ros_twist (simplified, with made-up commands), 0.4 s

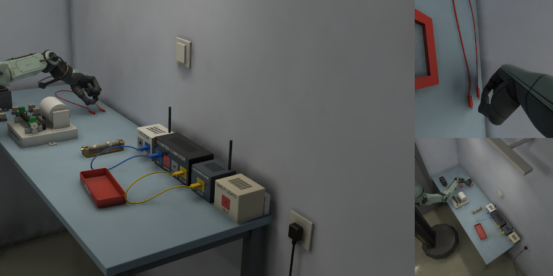R 584 541 38, 55 -28 -79, 48 88 3, 0, tips 22 49 127, 25 61 129, 8 53 76, -14 51 67. Base. Camera 656 -1664 747, 16 92 -36, 99 -16 4

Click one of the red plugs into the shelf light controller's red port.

twist: {linear: {x: 0.001, y: -0.002, z: 0.003}, angular: {x: 0.08, y: 0.11, z: -0.04}}
gripper: {position: 0.000}
thumb: {thumb_x: -0.011, thumb_y: -0.076, thumb_z: 0.041}
index: {index_x: -0.016, index_y: 0.077, index_z: 0.041}
middle: {middle_x: 0.000, middle_y: -0.001, middle_z: 0.013}
ring: {ring_x: 0.000, ring_y: -0.006, ring_z: 0.019}
cmd_vel: {linear: {x: 0.000, y: 0.000}, angular: {z: 0.000}}
